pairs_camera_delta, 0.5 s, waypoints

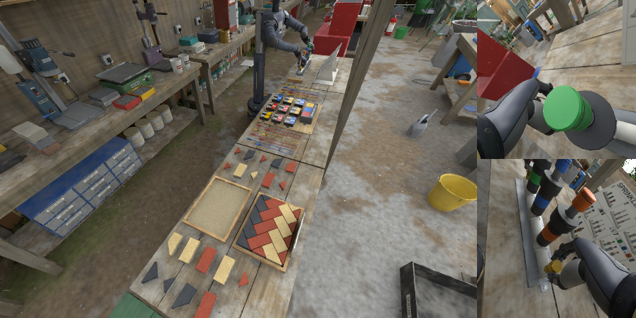R 665 -982 2124, 5 69 72, 91 -32 25, 24, tips 15 28 124, 24 67 126, 6 68 125, -10 40 66, -21 39 59. L 837 -1246 2343, 6 70 72, -96 23 -15, 42, tips 14 -16 124, 24 -72 126, 6 -73 126, -10 -40 66, -21 -39 59. Base. Camera 959, -5 -69 -72

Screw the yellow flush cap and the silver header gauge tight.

R: position x=-1 y=-1 z=+1 rotation rx=+0.5 ry=+3.9 rz=+4.2 grip=-19 thumb thumb_x=+1 thumb_y=+16 thumb_z=-5 index index_x=-1 index_y=-11 index_z=-3 middle middle_x=+0 middle_y=-9 middle_z=-3 ring ring_x=+0 ring_y=+0 ring_z=-3 little little_x=+0 little_y=+0 little_z=-3 | L: position x=-1 y=+0 z=+0 rotation rx=+0.6 ry=+3.9 rz=+4.3 grip=-18 thumb thumb_x=+2 thumb_y=-16 thumb_z=-3 index index_x=-2 index_y=+9 index_z=-2 middle middle_x=+0 middle_y=+9 middle_z=-2 ring ring_x=+0 ring_y=+0 ring_z=-2 little little_x=+1 little_y=+0 little_z=-3 | base forward=+0 left=+0 turn_left=+0.0
